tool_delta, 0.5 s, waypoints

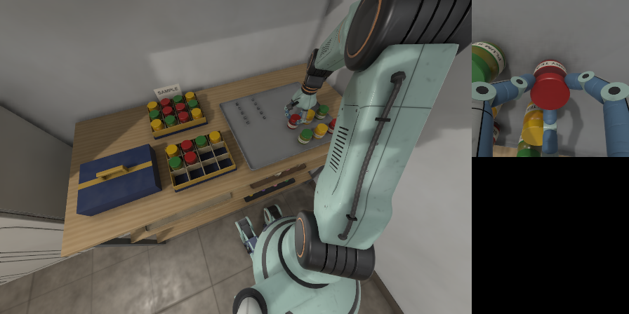R 277 550 509, 0 100 0, -12 0 99, 40, tips 0 -28 146, 24 13 146, -25 14 146. Base. Camera 1433, 0 88 48, 100 0 0

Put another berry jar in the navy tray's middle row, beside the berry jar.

R521494427500500500485t500515494i481490491m519490491
